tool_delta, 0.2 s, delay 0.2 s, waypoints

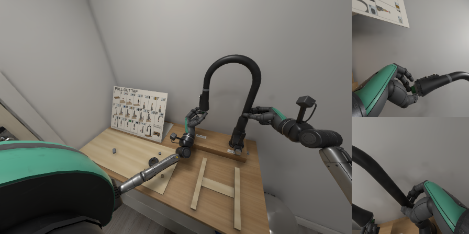R 298 308 418, -68 39 62, 67 -2 75, 19, tips 24 28 124, 23 63 124, 6 62 123, -10 43 56, -22 42 51. L 114 335 497, 77 -55 31, 36 -2 -93, 21, tips 14 -20 125, 21 -69 125, 5 -44 116, -10 -42 58, -22 -41 53. Base. Head 32 31. Camera 1339, -3 59 81, 100 5 0

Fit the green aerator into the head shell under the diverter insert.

R490500505501498502485t497543478i498481492m499482491r500500500l500500500 L508501507499502500503t500500500i500500500m498494506r500501501l500500500 B500500500
